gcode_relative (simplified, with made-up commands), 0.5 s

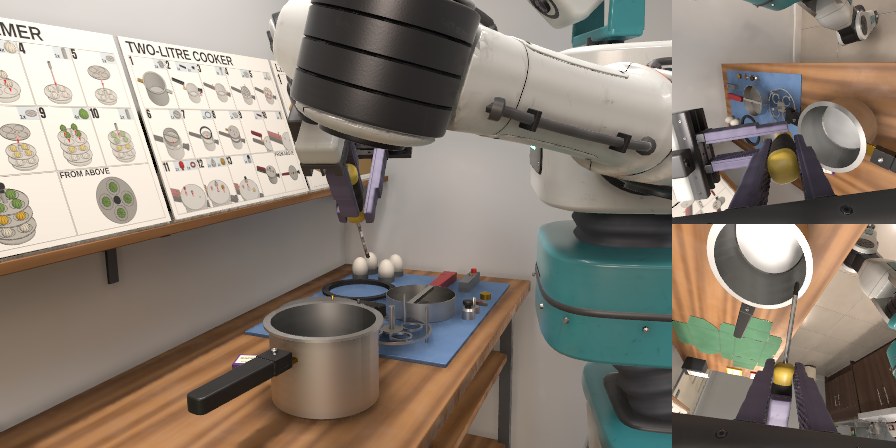R 381 -5 294, 0 71 -71, -100 0 1, 26. L 381 23 318, 0 -70 -71, 1 71 -70, 29. Base. Camera 194 789 412, 26 -95 -16, -97 -26 -3

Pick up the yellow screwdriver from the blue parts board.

T1 G91 G1 X-0.3 Y0.2 Z-0.4 A-0.1 B0.0 C0.2 S66.3
T2 G91 G1 X-0.7 Y0.0 Z0.1 A0.0 B0.0 C0.0 S0.2
